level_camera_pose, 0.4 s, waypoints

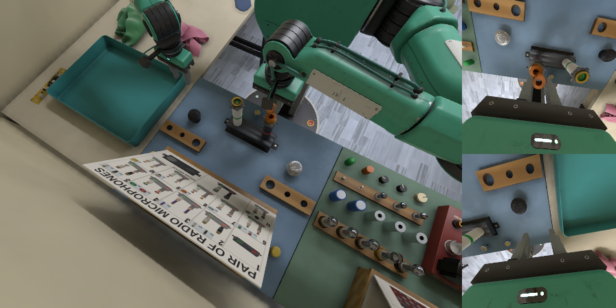R -193 585 491, -1 100 0, -84 -1 54, 42. L 97 519 326, 1 100 0, -85 1 53, 26. Base. Camera 745, -4 94 33, 100 4 0
R452646373499600500416499554042 L524630331501600500415501553026 B500500500

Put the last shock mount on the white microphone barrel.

L503631340500600500416500553024
